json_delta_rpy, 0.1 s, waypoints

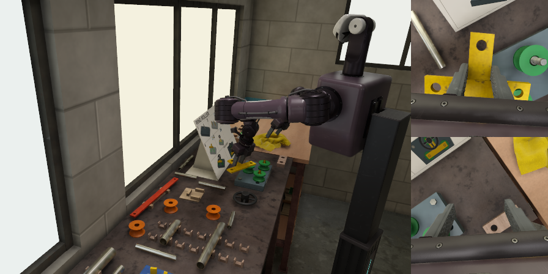R 519 -264 183, 47 -3 -88, -8 -100 -1, 76. L 490 71 120, 29 -3 -96, -12 -99 0, 34. Base. Camera -395 1213 822, 65 -66 -37, -70 -71 4

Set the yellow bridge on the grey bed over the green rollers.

{"right": {"position": {"x": -0.1, "y": -0.1, "z": 0.1}}, "left": {"position": {"x": -16.4, "y": -73.7, "z": 8.4}, "rotation": {"roll": 0.2, "pitch": 0.1, "yaw": 17.4}, "grip": 0.00}, "base": {"forward": -0.1, "left": 0.6, "turn_left": 0.0}}
